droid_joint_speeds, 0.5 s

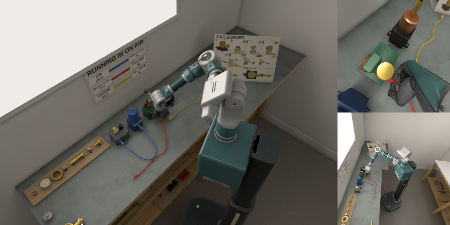R joints 89 60 -118 105 -112 69 -16, 494 -283 27, 28 37 -88, -24 -86 -44, 1, tips 18 34 106, 19 56 108, 7 45 62, -10 43 56, -22 42 51. Torso joints 761. Base. Camera 8 547 1227, 28 -58 -77, -92 -40 -3

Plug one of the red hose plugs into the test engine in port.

[-0.01, -0.03, 0.01, -0.06, 0.01, 0.00, 0.01, 1.00, 0.000, 0.014, -0.008, 0.002, -0.011, -0.009, 0.000, 0.000, 0.000, 0.000, 0.000, 0.000, 0.000, 0.000, 0.000, 0.000, 0.000, 0.000, 0.000]
